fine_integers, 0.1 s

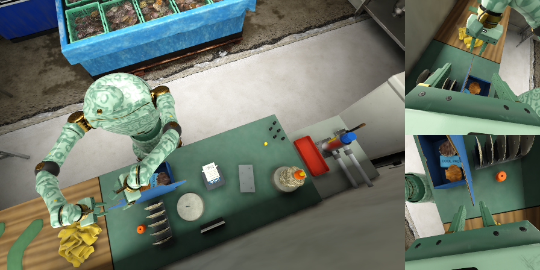R 631 -190 254, -1 25 -97, 100 0 -1, 32. L 624 -50 379, 10 -68 -73, -99 -15 1, 94. Base. Camera 783 290 1225, -33 9 -94, 33 94 -3
63095,-18957,25413,-20752,-20823,-2558,3220,62419,-4956,37932,19290,-16523,7570,9394,0,0,0

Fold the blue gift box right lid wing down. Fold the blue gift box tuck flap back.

63134,-18656,24240,-20750,-20821,-2558,3220,62411,-5006,36754,19235,-16487,7656,5394,1,-6,0
